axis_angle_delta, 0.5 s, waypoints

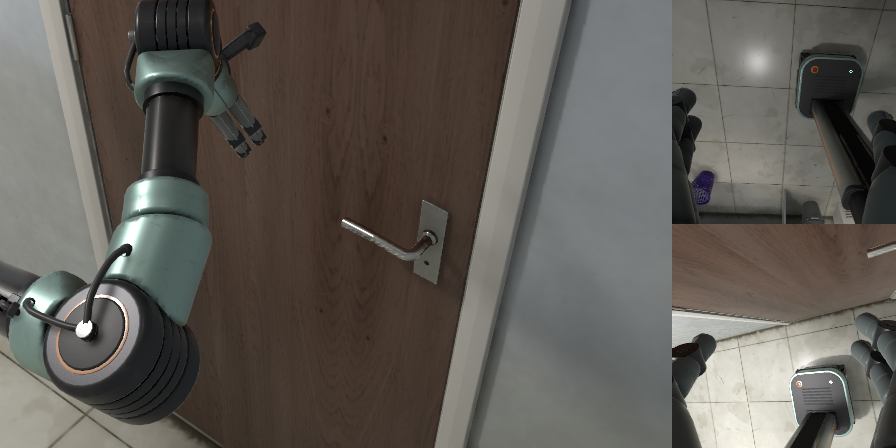R 449 -321 1279, 51 30 -81, -13 -90 -42, 107, tips 0 -63 146, 12 62 147, -12 62 147. L 315 326 1203, 0 0 -100, 0 -100 0, 126, tips 0 75 145, 12 -74 147, -12 -74 147. Camera -207 -949 1989, 58 40 -71, 59 -81 3

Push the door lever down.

right position: 6.4 2.0 -8.7; rotation: 0.99 -0.08 -0.12 18.9; gripper: 9.6; thumb: 0.0 0.4 -0.1; index: 0.0 -0.6 -0.1; middle: 0.0 -0.6 -0.1
left position: -0.1 0.0 0.0; rotation: -0.75 -0.61 0.25 0.1
